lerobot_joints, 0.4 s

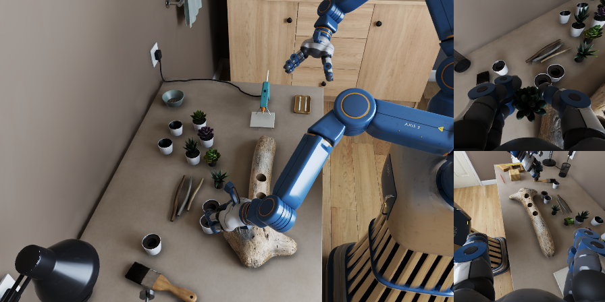R joints 35 22 8 105 38 61 -34, 457 -248 334, 25 77 -59, 95 -32 -1, 115, tips 0 -72 116, 15 70 117, -15 70 117. L joints -21 88 -80 87 137 72 -31, 671 248 170, 73 -34 -59, -50 -86 -12, 22, tips 0 23 116, 15 -20 116, -16 -24 118. Torso joints 220. Camera 495 864 1027, 16 -70 -69, -98 -18 -5
{"right_j1.pos": 35.1, "right_j2.pos": 22.3, "right_j3.pos": 7.7, "right_j4.pos": 105.1, "right_j5.pos": 38.1, "right_j6.pos": 60.6, "right_j7.pos": -33.7, "right_grip.pos": 100, "right_thumb_x.pos": 0.0, "right_thumb_y.pos": -71.6, "right_thumb_z.pos": 115.8, "right_index_x.pos": 15.3, "right_index_y.pos": 70.4, "right_index_z.pos": 117.4, "right_middle_x.pos": -15.3, "right_middle_y.pos": 70.4, "right_middle_z.pos": 117.4, "left_j1.pos": -21.2, "left_j2.pos": 88.4, "left_j3.pos": -80.0, "left_j4.pos": 87.1, "left_j5.pos": 136.6, "left_j6.pos": 72.0, "left_j7.pos": -30.5, "left_grip.pos": 20, "left_thumb_x.pos": 0.0, "left_thumb_y.pos": 23.1, "left_thumb_z.pos": 115.8, "left_index_x.pos": 15.3, "left_index_y.pos": -19.6, "left_index_z.pos": 116.1, "left_middle_x.pos": -16.5, "left_middle_y.pos": -24.3, "left_middle_z.pos": 118.4, "t1.pos": 219.7}

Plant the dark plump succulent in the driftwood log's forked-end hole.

{"right_j1.pos": 35.2, "right_j2.pos": 22.3, "right_j3.pos": 7.7, "right_j4.pos": 105.1, "right_j5.pos": 38.1, "right_j6.pos": 60.5, "right_j7.pos": -33.8, "right_grip.pos": 100, "right_thumb_x.pos": 0.0, "right_thumb_y.pos": -71.6, "right_thumb_z.pos": 115.8, "right_index_x.pos": 15.3, "right_index_y.pos": 70.4, "right_index_z.pos": 117.4, "right_middle_x.pos": -15.3, "right_middle_y.pos": 70.4, "right_middle_z.pos": 117.4, "left_j1.pos": -23.1, "left_j2.pos": 89.2, "left_j3.pos": -80.8, "left_j4.pos": 92.2, "left_j5.pos": 130.1, "left_j6.pos": 89.0, "left_j7.pos": -39.8, "left_grip.pos": 7, "left_thumb_x.pos": 0.0, "left_thumb_y.pos": 18.7, "left_thumb_z.pos": 113.8, "left_index_x.pos": 15.3, "left_index_y.pos": -19.4, "left_index_z.pos": 116.0, "left_middle_x.pos": -15.2, "left_middle_y.pos": -17.6, "left_middle_z.pos": 116.4, "t1.pos": 220.5}
